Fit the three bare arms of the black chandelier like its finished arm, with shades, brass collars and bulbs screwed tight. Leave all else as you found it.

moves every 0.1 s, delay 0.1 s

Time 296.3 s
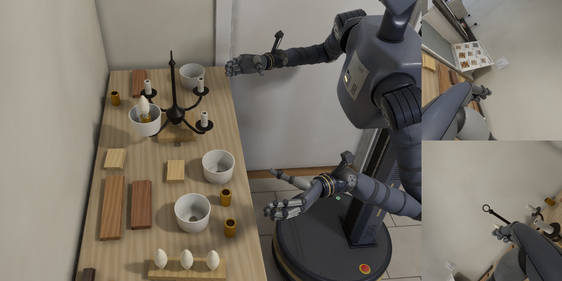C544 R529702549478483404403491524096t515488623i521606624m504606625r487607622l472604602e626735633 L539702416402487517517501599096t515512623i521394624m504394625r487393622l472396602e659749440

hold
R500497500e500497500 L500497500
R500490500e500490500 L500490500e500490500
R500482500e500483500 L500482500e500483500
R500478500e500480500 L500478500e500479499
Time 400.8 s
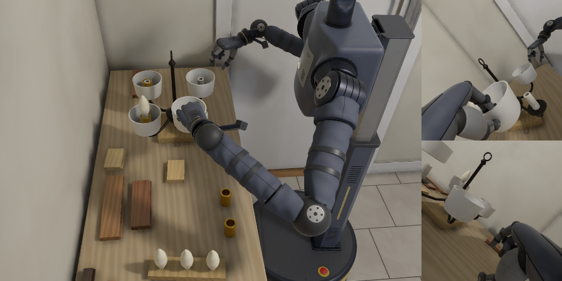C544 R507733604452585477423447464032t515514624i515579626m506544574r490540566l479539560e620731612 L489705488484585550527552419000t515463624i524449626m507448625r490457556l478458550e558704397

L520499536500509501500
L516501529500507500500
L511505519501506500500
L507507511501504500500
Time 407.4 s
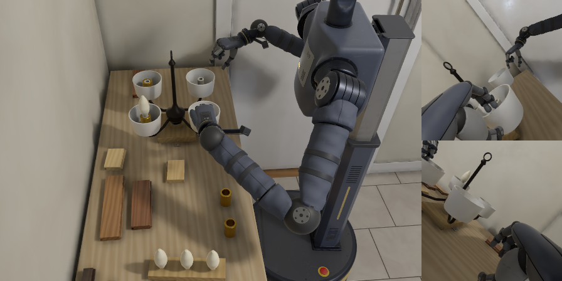C544 R507733604452585477423447464032t515514624i515579626m506544574r490540566l479539560e620731612 L496719501491585552516553417032t515477624i524430625m506430625r490459566l479461560e557713404

L502482493
L501493497
hold
hold
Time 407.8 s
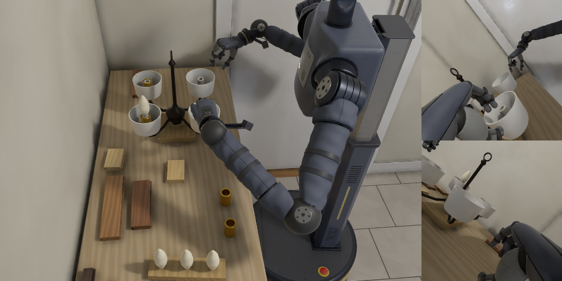C544 R507733604452585477423447464032t515514624i515579626m506544574r490540566l479539560e620731612 L497715499491585552516553417032t515477624i524430625m506430625r490460566l479461560e557711402

hold
Lt500503501i500496501m500503499
Lt500513502i498485503m499516488
Lt500525501i496477501m499523472
Lt500527499i495475498m500522457
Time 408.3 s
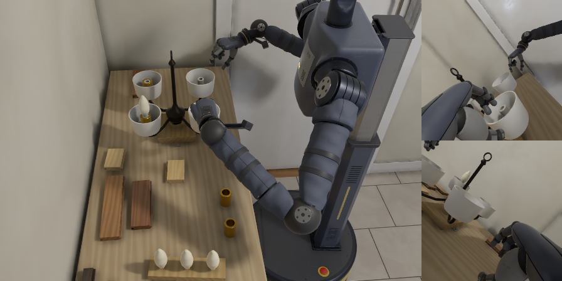C544 R507733604452585477423447464032t515514624i515579626m506544574r490540566l479539560e620731612 L497715499491585552516553417044t515489626i522415628m505446612r490460566l479461560e557711402

Lt500523497i494479496m501509465
Li495487497m501503483
Lm500501494
Lm500501496
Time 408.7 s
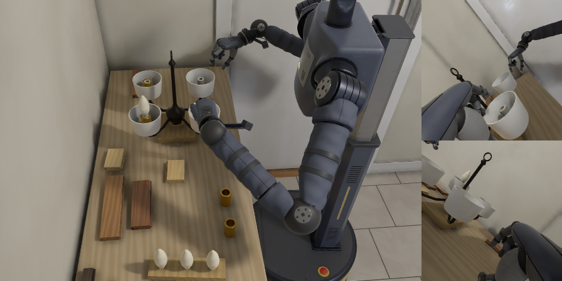C544 R507733604452585477423447464032t515514624i515579626m506544574r490540566l479539560e620731612 L497715499491585552516553417071t515511623i515395624m506456578r490460566l479461560e557711402

L501500499499500500500t500493501i500503501
L505503486494499499500t500484501i500510501
L509506471489499498500t500485501i500512501
L512509461487499497500t500488500i500512500
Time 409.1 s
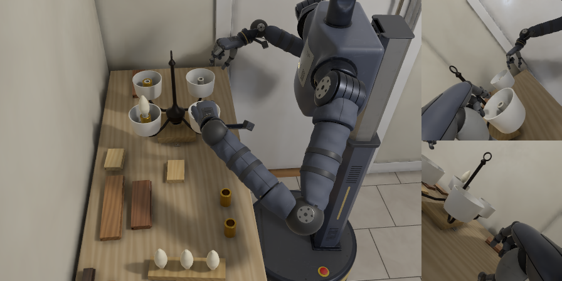C544 R506733604452585477423447464032t515514624i515579626m506544574r490540566l479539560e620731612 L499716493491589544517545413052t515498624i515405626m506457574r490460566l479461560e560706398

L514511457486498497500t500488500i500511500
L514513455486498497500t500493500i500512500
L514513456486499497500t500493500i500505500
L513514458486498496500i500504500
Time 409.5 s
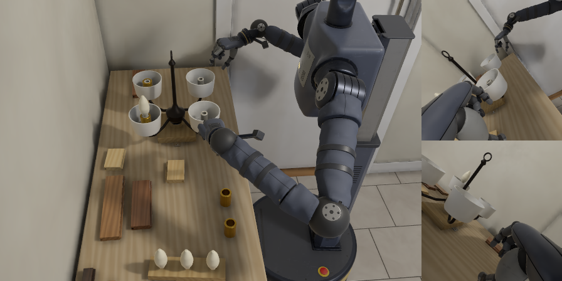C544 R507733604452585477423447464032t515514624i515579626m506544574r490540566l479539560e620731612 L506722473495597525521525406036t515488624i515418625m506457574r490460566l479461560e571691388

L512516461485498496500i500503500
L511520465486499497500t499500500i500502500
L510523470489499498500t500497500i500505500m500500499
L507526478492499499500t501500500i500501500m500500499
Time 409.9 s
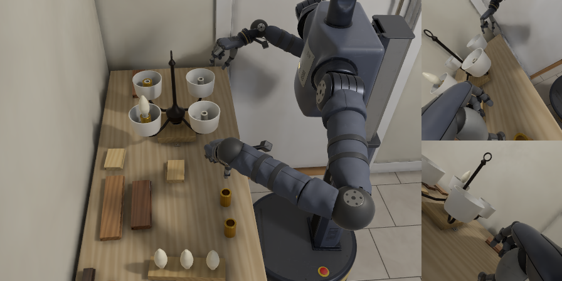C544 R507733604452585477423447464032t515514624i515579626m506544574r490540566l479539560e620731612 L511731457499600505525505403032t515486624i515421626m506457574r490460566l479461560e577675383

L505528485495499499500t501500500m500499500
L502524491t500501500i500498500m500500501
L501518497499500500500
L500510500499500500500
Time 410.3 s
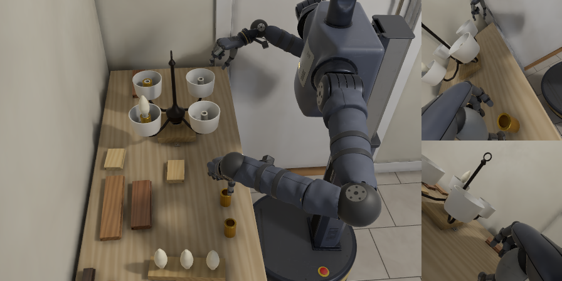C544 R507733604452585477423447464032t515514624i515579626m506544574r490540566l479539560e620731612 L512741452500600501525501403032t515485624i515421626m506456575r490460566l479461560e578675383

hold
hold
L500506500t500497500i500503500
L500513500t500495500i500504500m500500499
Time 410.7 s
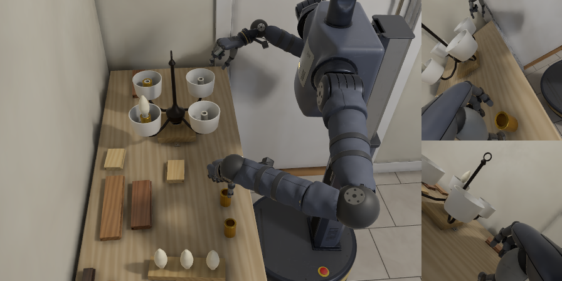C544 R507733604452585477423447464032t515514624i515579626m506544574r490540566l479539560e620731612 L512743452500600500526500403031t515485624i515421626m506456575r490460566l479461560e578677383

L500518501t500498500i500503500
L500518501t500495499i500505499l500500499
L500516500t500501500i499500500l501500500
L500511500i500499500
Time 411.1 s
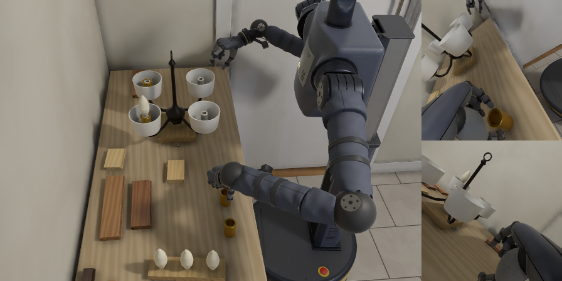C544 R507733604452585477423447464032t515514624i515579626m506544574r490540566l479539560e620731612 L512751452500600500526500403024t515480624i515426625m506457574r490460566l479461559e578683384

L500505500
L500502500
hold
hold
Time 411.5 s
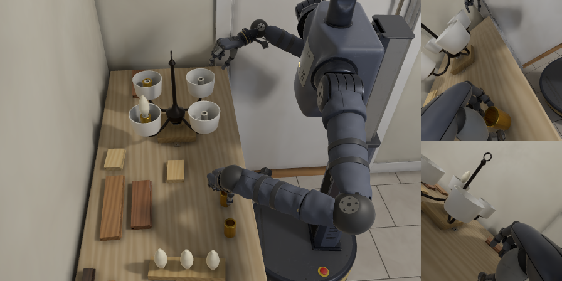C544 R507733604452585477423447464032t515514624i515579626m506544574r490540566l479539560e620731612 L512752452500600500526500403028t515483624i515424625m506457574r490460566l479461560e578684385

Lt500495500i500504500
Li500505500
Lt500495500
Lt500495500i500505500
Li500505500m500500501
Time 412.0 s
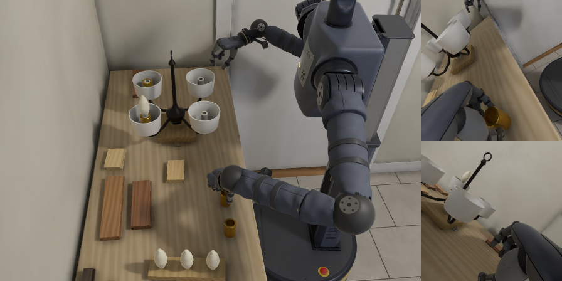C544 R507733604452585477423447464032t515514624i515579626m506544574r490540566l479539560e620731612 L512752452500600500526500403020t515478625i515428625m506457574r490460566l479461560e578684385

Lt500496500
Lt500495499i500505499m500500499l500500499
Lt500488497i501512497m500500497r500500497l500500498
Lt501483495i502517495l500500497
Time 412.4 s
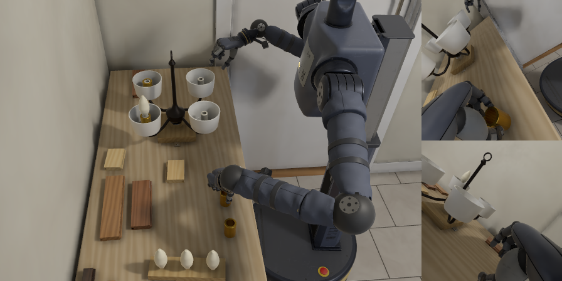C544 R507733604452585477423447464032t515514624i515579626m506544574r490540566l479539560e620731612 L512752452500600500526500403017t515476625i515430625m506457573r490460565l479461559e578684385

Lm500500497r500500497
L500498500t501482495i502518495m500500497r500500497l501500497
L500492500m500500497r500500497
L500484501m500500497r500500497l501499498
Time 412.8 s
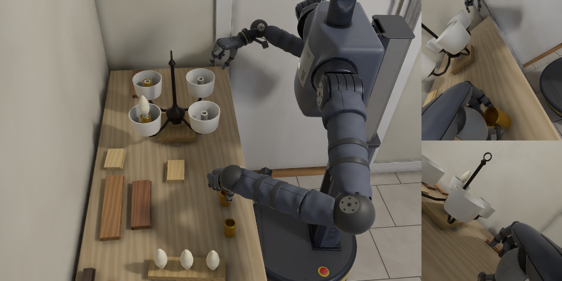C544 R507733604452585477423447464032t515514624i515579626m506544574r490540566l479539560e620731612 L512751452500600500526500403016t515475624i515431625m506457569r491460561l479461555e578683384

L499475501m500500497r500500497l500500498
L499466502
L499459506m500500497r500499498l500500498
L499454510500499500500
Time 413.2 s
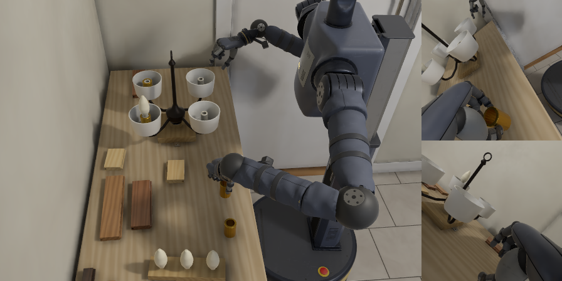C544 R507733604452585477423447464032t515514624i515579626m506544574r490540566l479539560e620731612 L512737453500600500526500403016t515475624i514431625m506457566r491460558l479461553e577675383

L498453514500497500500
L497453517500497499500m500499498r499499499l500499499
L496454520500498499500
L495456524500498500500
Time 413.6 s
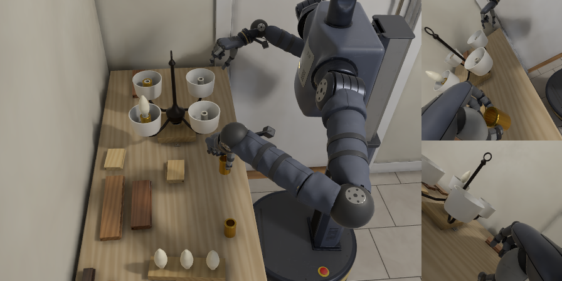C544 R507733604452585477423447464032t515514624i515579626m506544574r490540566l479539560e620731612 L510716461500600500529500404017t515475624i514431625m506456563r490459557l479460552e572680384

L494463531500497500500r500499499l500499499
L492470539500497500500
L491479545500497500500
L491487548500496500500m500499500r500498499l500499500
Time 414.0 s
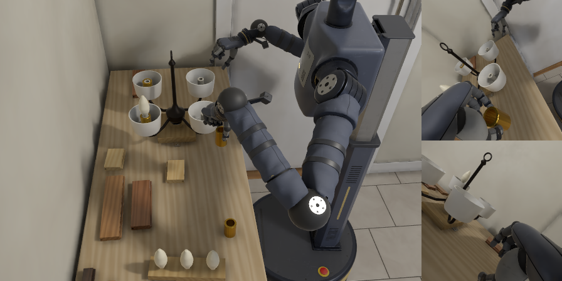C544 R507733604452585477423447464032t515514624i515579626m506544574r490540566l479539560e620731612 L507702477500600500534500406017t515475624i514431625m506456563r490458556l478459551e550692395

L491492550500496500500
L492495550500496500500
L492495550501496500500
L491495550501497501500
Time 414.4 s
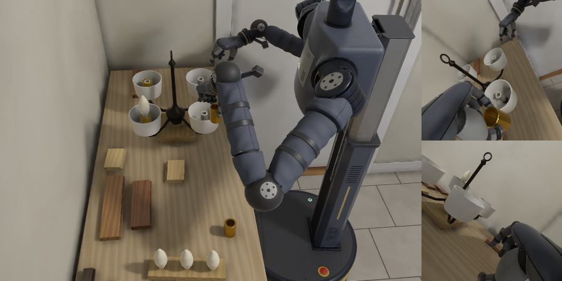C544 R507733604452585477423447464032t515514624i515579626m506544574r490540566l479539560e620731612 L503700499501600500539500408017t515475624i514431625m506455563r490457556l478458551e528696413

L491496549500497501500
L491496549500497500500
L491495550501497500500
L491495550501496501500
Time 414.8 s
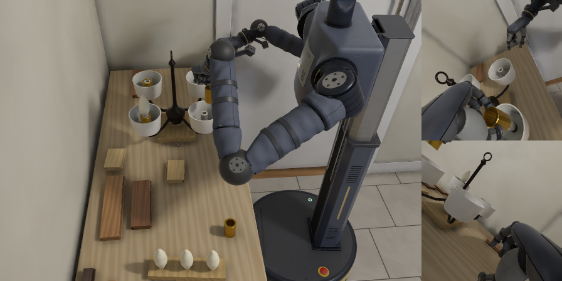C544 R507733604452585477423447464032t515514624i515579626m506544574r490540566l479539560e620731612 L498698521501600500543499410017t515475624i514431625m506455563r490457556l478458551e514694433

L491495549500496501500
L491495549500497500500
L491496550501497500500
L491497550501496501500
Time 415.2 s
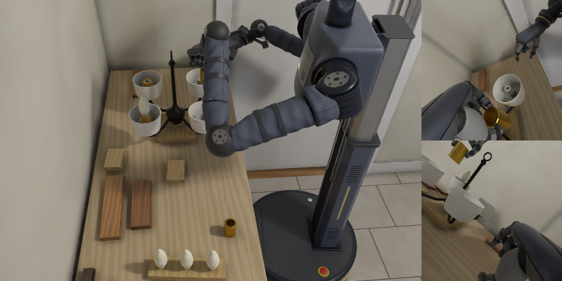C544 R507733604452585477423447464032t515514624i515579626m506544574r490540566l479539560e620731612 L494696543501600499548499412017t515475624i514431625m506455563r490457556l478458551e507690454

L491502548501496501500
L492508544501496501500
L493516534501496501500
L495522522t500483495
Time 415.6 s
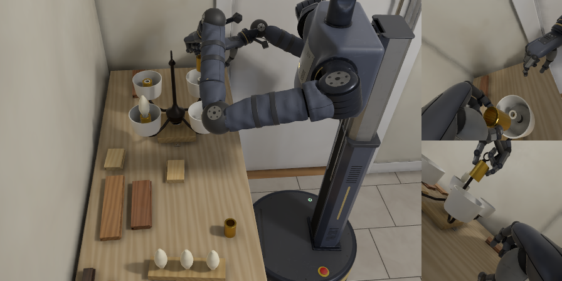C544 R507733604452585477423447464032t515514624i515579626m506544574r490540566l479539560e620731612 L491699562500600499553499415017t515475624i514431625m506455563r490457556l478458551e506688470

L497522510501498500500
L499517502
L500509499
hold
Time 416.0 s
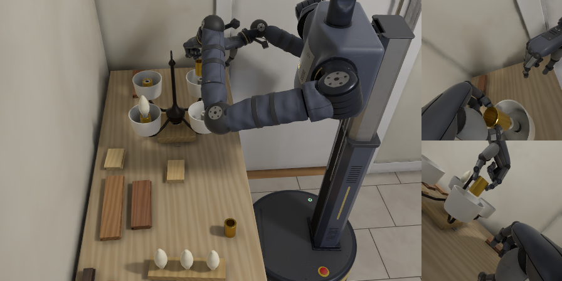C544 R507733604452585477423447464032t515514624i515579626m506544574r490540566l479539560e620731612 L490707565500600500555500416017t514475624i514431625m506455563r490457556l478458551e507692472

L500500500
hold
hold
L500502500
L500504500
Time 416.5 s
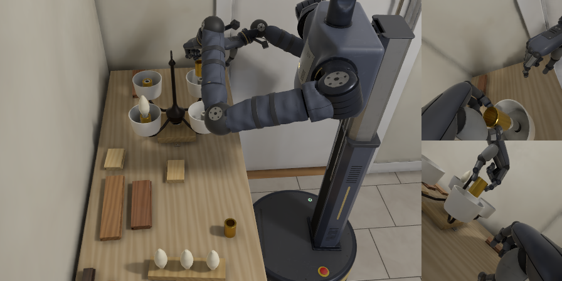C544 R507733604452585477423447464032t515514624i515579626m506544574r490540566l479539560e620731612 L490707565500600500555500416017t514475624i514431625m506455563r490457556l478458551e507692472

L500505500
L501505500
L501505500
L500505500
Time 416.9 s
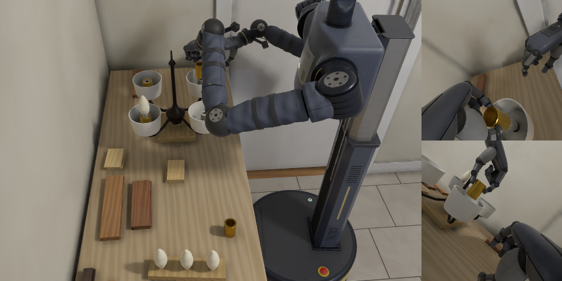C544 R507733604452585477423447464032t515514624i515579626m506544574r490540566l479539560e620731612 L490709565500600500555500416017t514475624i514431625m506455563r490457556l478458551e508693471

L500505500
L500505500
L500505500
L500506500
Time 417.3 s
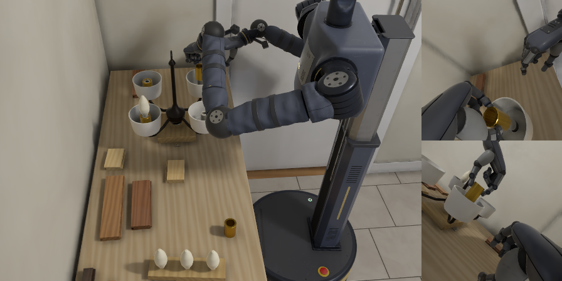C544 R507733604452585477423447464032t515514624i515579626m506544574r490540566l479539560e620731612 L490712565500600500555500416017t514475624i514431625m506455563r490457556l478458551e508695471

L501505500
L501505500
L500505500
L500505500
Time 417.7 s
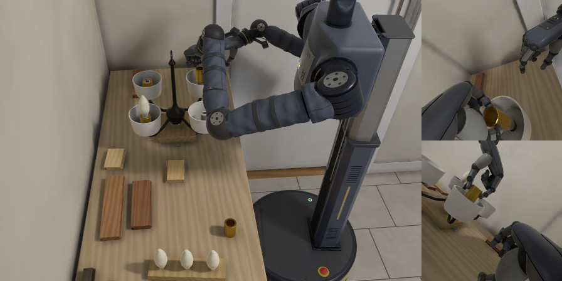C544 R507733604452585477423447464032t515514624i515579626m506544574r490540566l479539560e620731612 L490714565500600500555500416017t514475624i514431625m506455563r490457556l478458551e509696470

L500505500
L500505500
L500505499
L500505499
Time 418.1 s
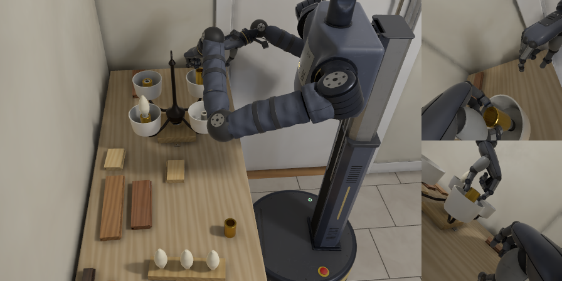C544 R507733604452585477423447464032t515514624i515579626m506544574r490540566l479539560e620731612 L490717565500600500555500416017t514475624i514431625m506455563r490457556l478458551e509697470

L500505500
L500505500
L501505500
L501505500
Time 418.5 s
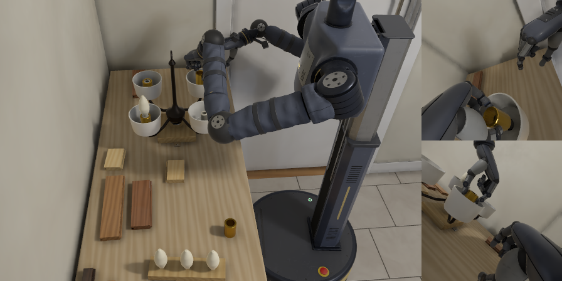C544 R507733604452585477423447464032t515514624i515579626m506544574r490540566l479539560e620731612 L490719565500600500555500416017t514475624i514431625m506455563r490457556l478458551e510699470

L500505500
L500505499
L500506499
L500506500
